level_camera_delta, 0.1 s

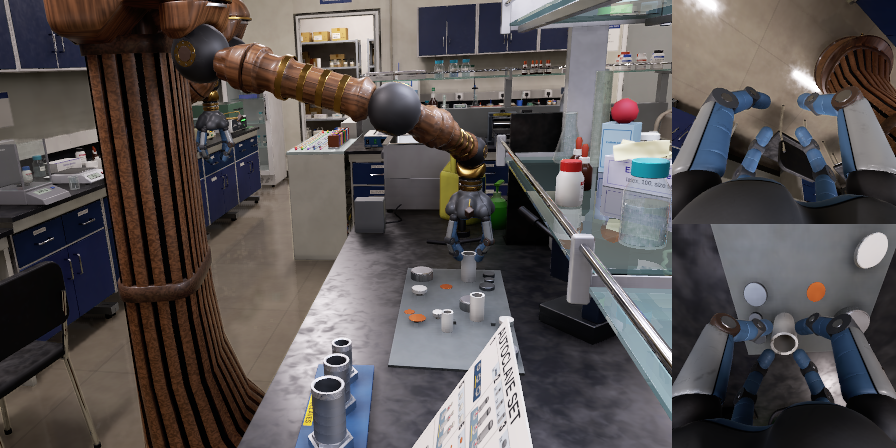R 348 517 1468, 0 100 0, -51 0 86, 51, tips 0 -35 179, 35 0 178, 0 35 179, -35 0 179. L -482 324 2152, 0 100 0, 92 0 -38, 60, tips 0 40 179, 39 0 178, 0 -39 178, -39 0 178. Base. Camera 606, -1 27 96, 100 4 0

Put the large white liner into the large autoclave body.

R499502501500500500501t500501500i500500500m500501500r500500500 L500500500500500500499t500500500i500500500m500500500r500500500 B500500500
